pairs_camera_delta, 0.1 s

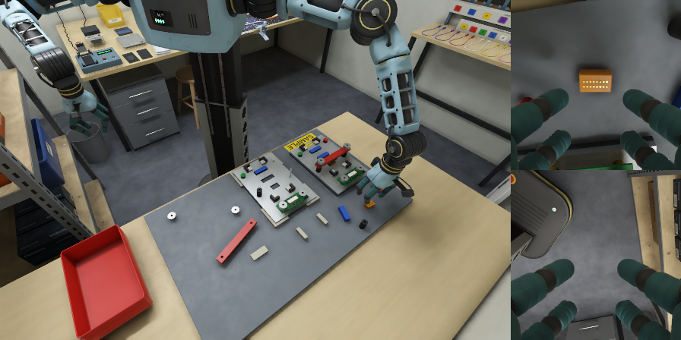R -520 -139 830, -3 60 80, -93 28 -24, 31, tips 19 -23 131, 19 24 131, -19 24 131, -19 -23 131. L 363 73 801, -3 60 80, -90 33 -28, 39, tips 19 27 131, 19 -28 131, -19 -28 131, -19 28 131. Base. Camera 716, -1 -66 -75

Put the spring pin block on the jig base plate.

R: position x=+0 y=+0 z=+0 rotation rx=+0.0 ry=+0.0 rz=+0.0 grip=+1 thumb thumb_x=+0 thumb_y=-1 thumb_z=+0 index index_x=+0 index_y=+0 index_z=+0 middle middle_x=+0 middle_y=+0 middle_z=+0 ring ring_x=+0 ring_y=+1 ring_z=+0 | L: position x=-2 y=+0 z=+0 grip=-1 thumb thumb_x=+0 thumb_y=+0 thumb_z=+0 index index_x=+0 index_y=+0 index_z=+0 middle middle_x=+0 middle_y=+0 middle_z=+0 ring ring_x=+0 ring_y=+0 ring_z=+0 | base forward=+0 left=+0 turn_left=+0.0
